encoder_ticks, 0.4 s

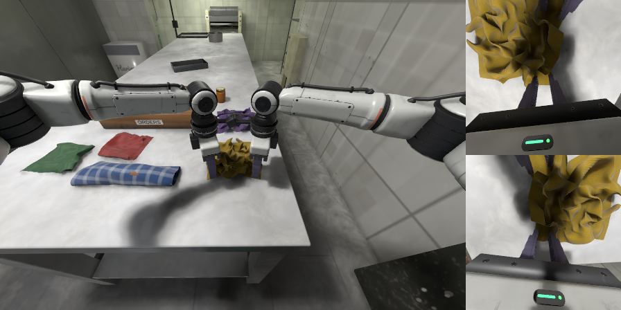R joints 92 22 -95 87 92 -86 -14, 492 -80 13, 0 0 -100, 98 -21 0, 28. L joints 98 20 -103 86 98 -80 -9, 492 72 13, 1 0 -100, -96 -28 -1, 28. Torso joints 397. Base. Head 0 45. Camera 150 0 428, 71 0 -70, 0 -100 0
3096,2301,971,3034,3095,1064,1892,28,3166,2278,873,3028,3167,1135,1942,28,397,0,0,2048,2047,2559

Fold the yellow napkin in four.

3091,2300,969,3030,3091,1069,1889,23,3163,2279,872,3026,3164,1138,1939,21,396,0,0,2048,2046,2559
